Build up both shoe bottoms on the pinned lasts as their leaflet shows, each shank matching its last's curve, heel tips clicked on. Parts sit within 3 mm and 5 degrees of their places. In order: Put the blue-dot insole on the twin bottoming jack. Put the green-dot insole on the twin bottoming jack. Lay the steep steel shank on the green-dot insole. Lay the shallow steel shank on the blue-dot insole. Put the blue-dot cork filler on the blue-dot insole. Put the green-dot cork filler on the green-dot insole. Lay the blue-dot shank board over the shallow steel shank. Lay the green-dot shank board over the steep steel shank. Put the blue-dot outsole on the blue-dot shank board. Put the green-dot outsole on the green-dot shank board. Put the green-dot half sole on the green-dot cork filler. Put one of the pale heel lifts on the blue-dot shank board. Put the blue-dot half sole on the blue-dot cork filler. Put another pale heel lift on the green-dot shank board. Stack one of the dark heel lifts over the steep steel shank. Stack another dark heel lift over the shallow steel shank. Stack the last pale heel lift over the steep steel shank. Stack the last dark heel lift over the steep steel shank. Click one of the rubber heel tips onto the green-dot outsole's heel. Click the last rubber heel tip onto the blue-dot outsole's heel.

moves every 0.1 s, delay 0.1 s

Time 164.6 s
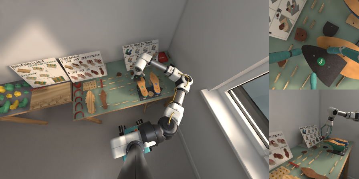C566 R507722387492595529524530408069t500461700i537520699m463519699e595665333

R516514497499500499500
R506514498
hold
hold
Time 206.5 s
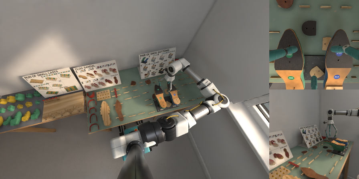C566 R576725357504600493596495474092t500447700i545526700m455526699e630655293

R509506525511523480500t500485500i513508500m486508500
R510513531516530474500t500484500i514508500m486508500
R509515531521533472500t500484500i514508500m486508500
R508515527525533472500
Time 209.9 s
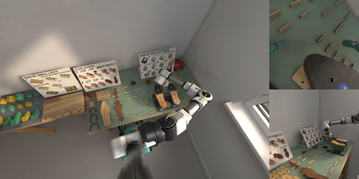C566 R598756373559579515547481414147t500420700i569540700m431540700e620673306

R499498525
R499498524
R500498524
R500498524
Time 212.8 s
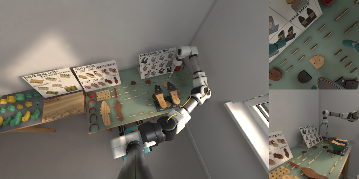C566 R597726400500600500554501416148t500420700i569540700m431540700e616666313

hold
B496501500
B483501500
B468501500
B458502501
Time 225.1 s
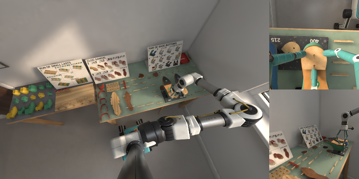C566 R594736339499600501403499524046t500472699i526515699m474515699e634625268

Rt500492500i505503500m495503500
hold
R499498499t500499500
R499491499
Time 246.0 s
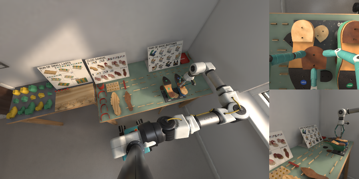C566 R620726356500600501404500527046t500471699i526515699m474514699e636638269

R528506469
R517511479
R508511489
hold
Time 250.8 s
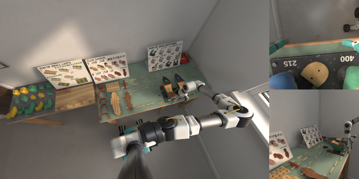C566 R614761333503600497407504537148t500420700i569540700m429540699e636636267

R492499476m501500500
R493499477
R492497479
R495490486
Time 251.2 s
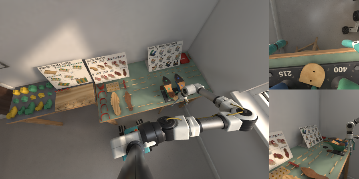C566 R612761326503600497407504537148t500420700i569540700m430540699e636633263

R497482494
R499474499
R499471499
R499478499
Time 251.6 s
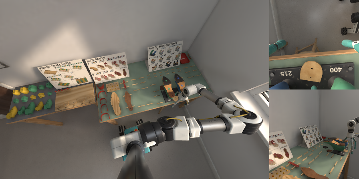C566 R611754324503600497407504537148t500420700i569540700m430540699e636629259

hold
hold
hold
R499499499
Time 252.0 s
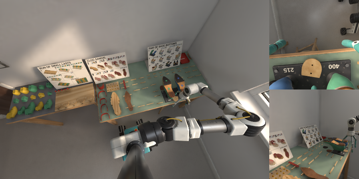C566 R611751325503600496407504537148t500420700i569540700m430540699e635628258

hold
R499496501t500504499i496498499m505497500
R499490506501501500500t500510499i492495499m510495500
R500488515502504501500t500511500i490494500m511494500e502508500
R500491526503509502500t500513500i489494500m511494500e503512506
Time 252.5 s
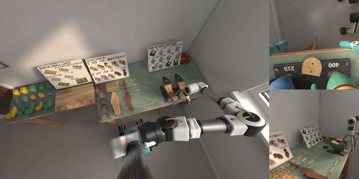C566 R611749327503600497408504538128t500430699i561535699m440535699e636628257

R500499530504511503500t500513500i489494500m511494500
R499508525t500512500i489494500m511494500
R499510514t500513500i489494500m511494500
Rt500512500i489494500m510494500
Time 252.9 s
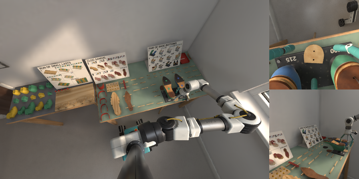C566 R611751336500600500412500547094t500447699i546527699m454527699e636633262

Rt500512500i490494500m510494500
R499499499t500503500i496497500m504497500
Rt500507499i492495499m509495499
Rt500503500i498499500m503498500
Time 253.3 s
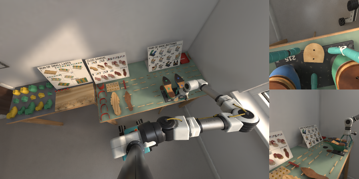C566 R611751336500600501412500547071t500458699i536521699m464521699e636633262

R499505499t500505500i495497500m505497500
R499515499500501500500t500499501i501501501m498501501
R500524499
R500525499t500498500m498501500
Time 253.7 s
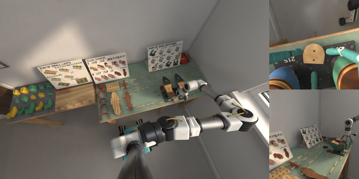C566 R611756336500600500412500548067t500460700i534520700m465520700e636635265

R500519499
R499510499
hold
hold
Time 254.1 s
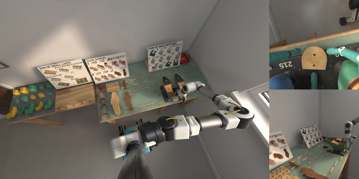C566 R612761336500600500412500548068t500459699i535520700m465520699e636637267

Rt500505500i495497500m505497500
Rt500511500i490494500m510494500
Rt500512500i489494500m510494500
Rt500506500i496497500m505497500
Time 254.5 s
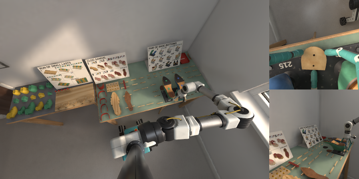C566 R612761336500600500412500548052t500468700i528516700m472516700e636637267

Rt500502499i495497498m504498499
Rt500506498i489494497m509495498
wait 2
R499499499
R499498499
R499497499
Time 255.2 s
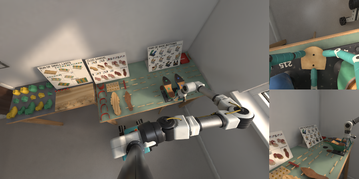C566 R612761336500600501412500548046t500471699i525514699m474514699e636636267

R499494499
R499488498
R499480498
R500468498
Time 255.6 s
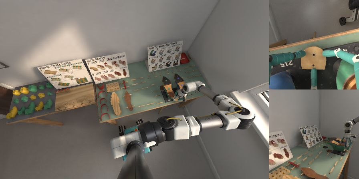C566 R611758336500600500412500548046t500471699i525514699m474515699e636635265

R499457499
R499446499e499488480
R499440499e499488478
R497438499e499490478
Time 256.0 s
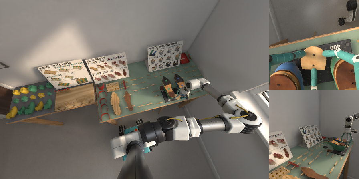C566 R612741336500600501412500548046t500471699i525514699m475515699e636630258

R494441499499499500500
R483453501499494500500
R471469504499487500500
R460487506500481500500
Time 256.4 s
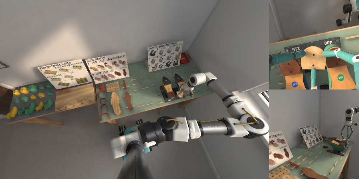C566 R607724337500600500409500542046t500471699i525514699m474515699e635628255

R455500507500479501500
R463510505500484501500
R475515503
R488512501
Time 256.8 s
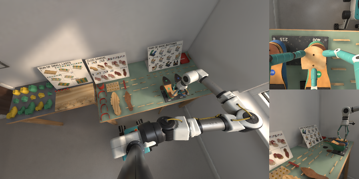C566 R594726339500600500403500523046t500471699i525514699m474515699e636632262

hold
hold
hold
R499501498501501500500
R499504497501502501500
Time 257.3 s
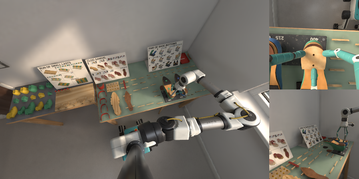C566 R593728339499600500403499523046t500471699i525514699m474515699e636632263

R499507497
R499509498
R499511499
R499512499
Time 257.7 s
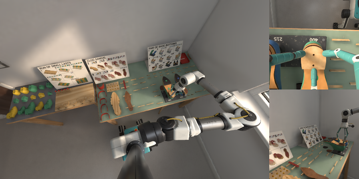C566 R593731339498600501403498525046t500471699i525514699m474515699e636632264

R499509499
hold
hold
hold
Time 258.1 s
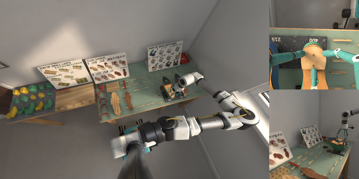C566 R593734339498600501403498525046t500471699i525514699m474515699e636633264

Rt500506499i491495498
Rt500503500i495497499m505497499
Rt500497501i502501500m498501500
Rt500493501i506504500m494503500
Rt500492500i507505500m493504500
Rt500493500i505503500
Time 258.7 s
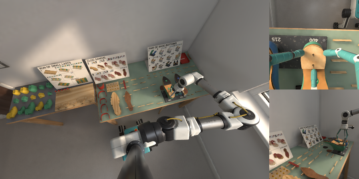C566 R593734339498600501403498525058t500464700i530518699m470517699e636633264

Rt500498500
Rt500501500
R499497499t500498500i503502500m497502500
R499486499t500492500i508505500m492505500
R499475500t500486500i512507500m488507500e501499492
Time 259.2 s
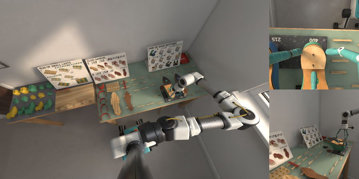C566 R593733339498600501403498525070t500459700i535521699m464521699e636632264

R498473504500501502500t500484500i514508500m486508500
R497479512500502506500t500484500i515508500m486508500
R497489529500506515500t500484500i515508500m486508500
R496496545500511526500t500484500i515508500m486508500
